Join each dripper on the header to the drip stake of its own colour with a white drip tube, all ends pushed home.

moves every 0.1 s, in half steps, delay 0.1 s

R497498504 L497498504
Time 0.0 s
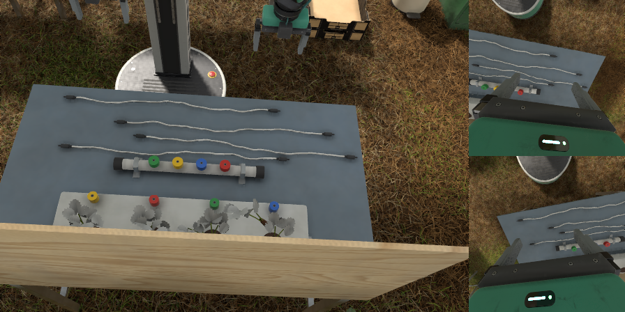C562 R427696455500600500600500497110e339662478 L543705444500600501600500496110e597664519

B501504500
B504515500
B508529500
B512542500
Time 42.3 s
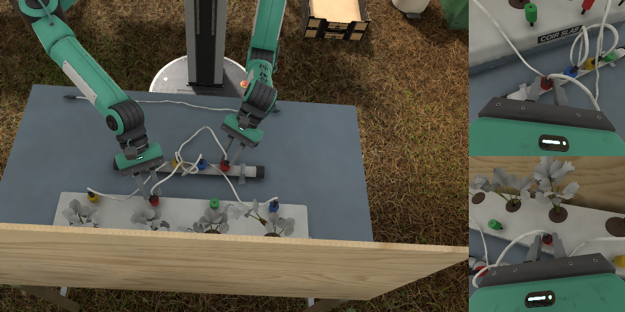C562 R463745351528571436408500461025e389694457 L511761386460571442418500557025e542774494

hold
R500490509 L503490505
R497472517502498504500 L508476512501502497500
R483450535505494511500 L516456525503504492500
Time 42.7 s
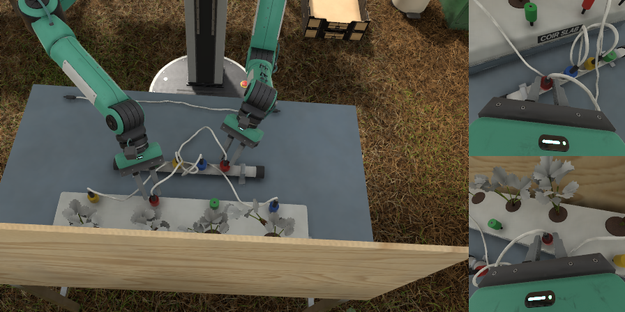C562 R463745351528571436408500461025e389694457 L511761386460571443418500557025e542774494

R470438554510490517500 L525444539507508486500
R459452568515486522500 L529450548510512480500
R449476575518482525500 L530466550513516476500
R443496576520482528500 L529482548515518475500e539484475
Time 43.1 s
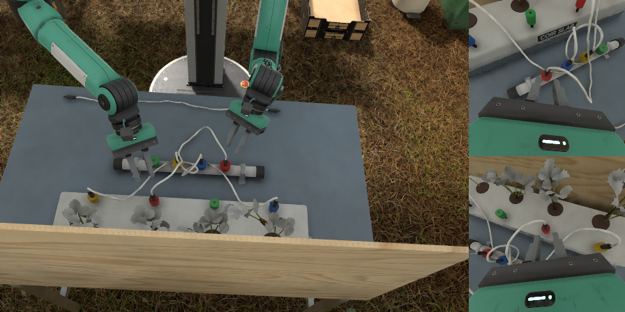C562 R458735361524578442411493454025e381686461 L515751393464577448421505562025e545771490

R441504577520482528500 L529490546514518473500e540486477
R445508575520482528500 L528494544514516473500e539486479
R444508573520482528500 L525492543512516474500e591474472
R442506574520482528500 L525494543514518473500e652448466
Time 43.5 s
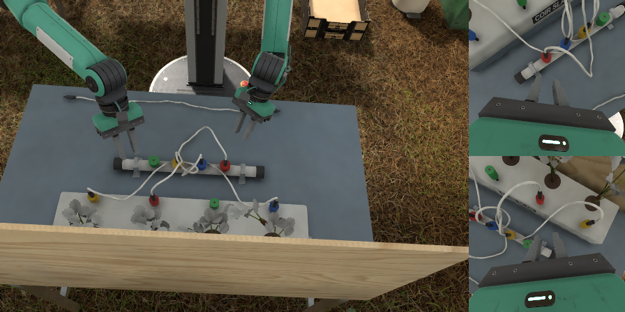C562 R446735376514589456420484442025e373680466 L521748402474588459431513572025e553769485

R442506574520482528500 L529500544514518473500e668426462
R443506576521482530500 L530500545515516475500e646416466
R441506577521482530500 L529498546515516475500e617412471
R438504576520482528500 L528498544517516474500e595408473
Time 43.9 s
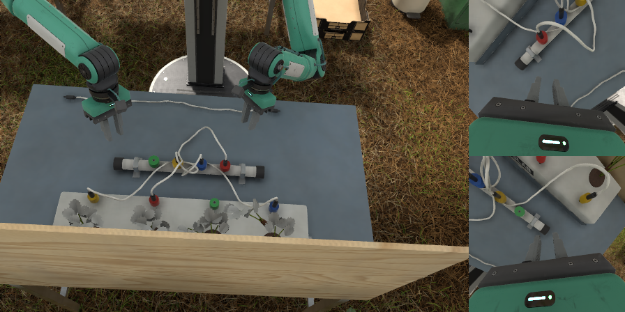C562 R434736392500595470433478429025e366676471 L527748411488595470444518581025e584756478

R438504574520482528500 L526498545515516475500e580410478
R436504575521482530500 L528500544515518475500e568412481
R439502573518482529500 L529500542515518475500e553416481
R440506575520482528500 L529502542515518475500e543418484
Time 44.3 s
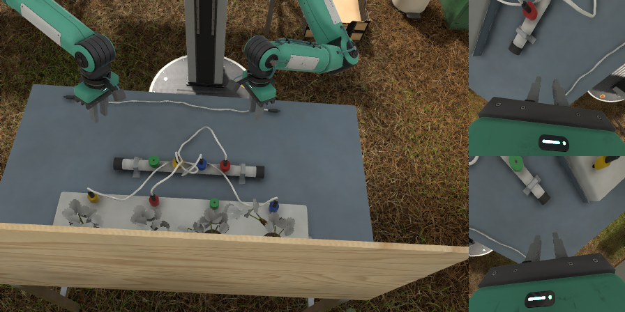C562 R421737407483597483448476418025e360673477 L533748420504598481458519589025e602737474

R439510573521482530500 L527504543515518475500e533422485
R439516573521482530500 L527506543515516475500e526424485
R440520570520482528500 L524508542514516473500e517430485
R442528569520482528500 L524512542514516473500e511436486
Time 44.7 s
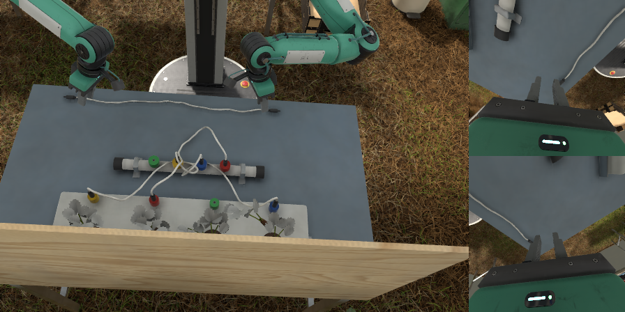C562 R408740422465593493464480409025e356671482 L539750429521597489474516595025e610720471

R445536566518482529500 L524518542514516473500e504440485
R447548565518482529500 L527528538514516473500e500452487
R449556562520482528500 L526536536515516475500e495470489
R450564559520482528500 L523544534515516475500e486474484
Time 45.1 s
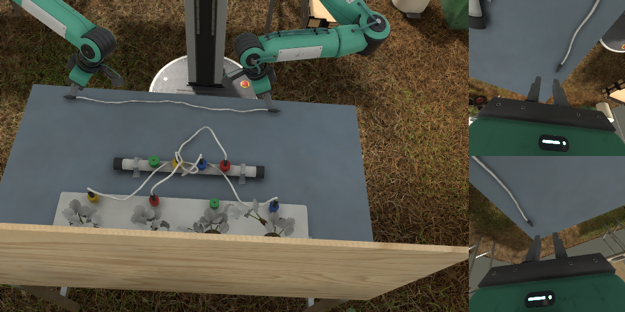C562 R397748436447585499481487403025e352673486 L544754437540592494488511599025e612708468

R451566556517484527500 L520546533513516476500e482466480
R461556547515488522500 L516538525511512481500e483470482
R473536533510490515500 L511524519507508488500e485482487
R488518517 L507512510504504494500
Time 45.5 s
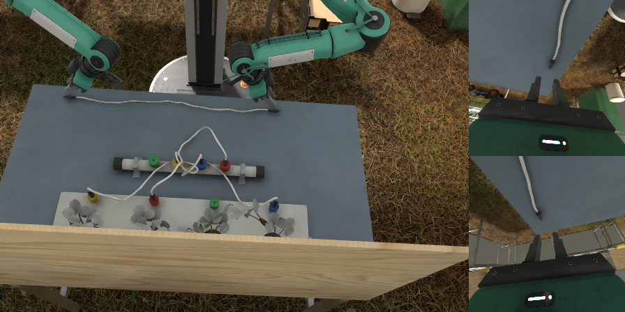C562 R387761447432573503493498400025e352678485 L549763443554584498500503600025e609701465

R497506508501498502500
hold
hold
R501508502 L502510504e496496497
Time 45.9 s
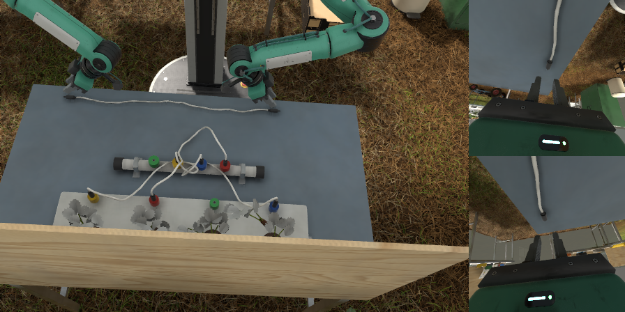C562 R385764450430571502496499400025e352679485 L550765444557582498502501600025e608701464

R499520503501500502500 L505522502500502500500e494496496
R496536502 L508536503e496492495
R495546503 L511546504502502499500e496502497
R496544502 L508542503502502499500
